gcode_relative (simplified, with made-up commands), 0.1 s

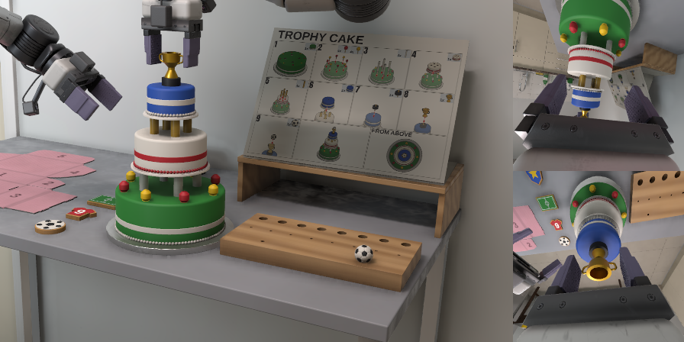R 11 17 326, 0 0 -100, -64 -77 1, 63. L 95 137 231, -38 -67 -64, 87 -49 0, 94. Base. Camera -1219 235 465, 92 -29 -26, -29 -96 4

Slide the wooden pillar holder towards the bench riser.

T1 G91 G1 X0.0 Y0.5 Z6.0
